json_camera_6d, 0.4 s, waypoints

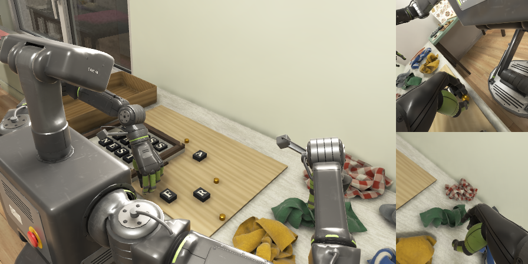R 302 168 842, -6 85 52, 67 -35 65, 29, tips 15 16 124, 15 77 126, 6 43 74, -10 40 66, -22 39 59. L -163 169 1023, -5 85 52, -55 -46 70, 11, tips 15 -33 124, 24 -61 125, 7 -58 125, -10 -40 65, -21 -39 59. Base. Camera 724, 5 -85 -52
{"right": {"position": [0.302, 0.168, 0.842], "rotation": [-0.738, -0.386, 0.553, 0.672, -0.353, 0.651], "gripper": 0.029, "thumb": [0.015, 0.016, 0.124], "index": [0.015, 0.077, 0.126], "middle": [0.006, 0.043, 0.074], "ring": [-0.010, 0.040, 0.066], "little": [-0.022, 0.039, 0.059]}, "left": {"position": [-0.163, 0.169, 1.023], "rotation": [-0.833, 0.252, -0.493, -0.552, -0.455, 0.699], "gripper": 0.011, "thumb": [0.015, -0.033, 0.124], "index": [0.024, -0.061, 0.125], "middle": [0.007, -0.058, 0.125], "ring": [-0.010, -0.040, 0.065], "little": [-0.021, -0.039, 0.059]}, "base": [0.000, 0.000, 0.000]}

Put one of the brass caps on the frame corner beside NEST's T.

{"right": {"position": [0.302, 0.168, 0.842], "rotation": [-0.738, -0.386, 0.553, 0.672, -0.354, 0.651], "gripper": 0.030, "thumb": [0.015, 0.016, 0.124], "index": [0.015, 0.077, 0.125], "middle": [0.006, 0.043, 0.074], "ring": [-0.010, 0.040, 0.066], "little": [-0.021, 0.039, 0.060]}, "left": {"position": [-0.188, 0.119, 1.036], "rotation": [-0.748, 0.311, -0.586, -0.661, -0.423, 0.620], "gripper": 0.000, "thumb": [0.015, -0.041, 0.122], "index": [0.023, -0.057, 0.124], "middle": [0.006, -0.054, 0.124], "ring": [-0.010, -0.040, 0.061], "little": [-0.020, -0.040, 0.055]}, "base": [0.000, 0.000, 0.000]}
